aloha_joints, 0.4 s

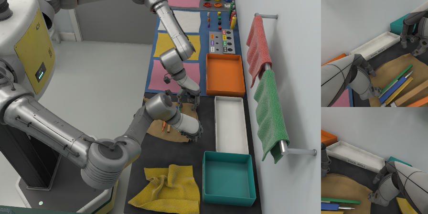R joints 69 42 -95 104 26 -66 117, 675 -75 48, 6 16 -98, 97 -23 3, 18, tips 15 28 134, 17 75 136, 7 47 80, -11 43 71. L joints 76 45 -92 85 -119 39 -109, 659 83 33, -12 -19 -97, -99 12 10, 21, tips 14 -25 134, 16 -76 136, 7 -47 80, -11 -44 71. Torso joints 703. Base. Camera 608 -766 1036, -5 64 -77, 100 7 0
[1.322, 0.785, -1.614, 1.488, -2.085, 0.683, -1.911, 0.20, 0.014, -0.025, 0.134, 0.016, -0.076, 0.136, 0.007, -0.047, 0.080, -0.011, -0.044, 0.071, 1.206, 0.725, -1.662, 1.820, 0.460, -1.154, 2.045, 0.17, 0.015, 0.028, 0.134, 0.017, 0.075, 0.136, 0.007, 0.047, 0.080, -0.011, 0.043, 0.071, 0.703, 0.000, 0.000, 0.000]

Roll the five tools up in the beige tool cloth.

[1.283, 0.795, -1.573, 1.541, -2.322, 0.680, -1.754, 0.20, 0.015, -0.025, 0.134, 0.016, -0.076, 0.136, 0.007, -0.047, 0.080, -0.011, -0.044, 0.071, 1.206, 0.725, -1.662, 1.819, 0.460, -1.154, 2.045, 0.17, 0.015, 0.028, 0.134, 0.017, 0.076, 0.136, 0.006, 0.047, 0.080, -0.011, 0.043, 0.071, 0.703, 0.000, 0.000, 0.000]
